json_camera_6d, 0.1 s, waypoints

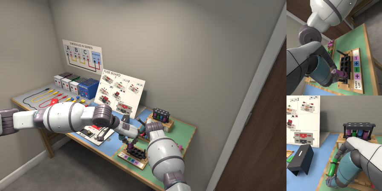R -18 234 1046, -54 53 65, 51 -41 76, 45, tips 22 13 153, 21 102 155, 8 55 93. L -72 258 875, 0 68 74, -100 0 0, 5, tips 21 -39 153, 24 -72 155, 9 -56 79. Base. Camera 1622, 4 -86 -50
{"right": {"position": [-0.018, 0.234, 1.046], "rotation": [-0.672, -0.739, 0.047, 0.505, -0.411, 0.759], "gripper": 0.045, "thumb": [0.022, 0.013, 0.153], "index": [0.021, 0.102, 0.155], "middle": [0.008, 0.055, 0.093]}, "left": {"position": [-0.072, 0.258, 0.875], "rotation": [0.000, 0.738, -0.675, -1.000, 0.003, 0.003], "gripper": 0.005, "thumb": [0.021, -0.039, 0.153], "index": [0.024, -0.072, 0.155], "middle": [0.009, -0.056, 0.079]}, "base": [0.000, 0.000, 0.000]}

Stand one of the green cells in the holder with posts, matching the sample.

{"right": {"position": [-0.018, 0.234, 1.046], "rotation": [-0.663, -0.746, 0.054, 0.512, -0.400, 0.760], "gripper": 0.037, "thumb": [0.022, 0.019, 0.153], "index": [0.021, 0.096, 0.155], "middle": [0.008, 0.054, 0.092]}, "left": {"position": [-0.072, 0.264, 0.878], "rotation": [0.000, 0.738, -0.675, -1.000, 0.003, 0.003], "gripper": 0.000, "thumb": [0.023, -0.051, 0.150], "index": [0.026, -0.060, 0.151], "middle": [0.009, -0.056, 0.079]}, "base": [0.000, 0.000, 0.000]}
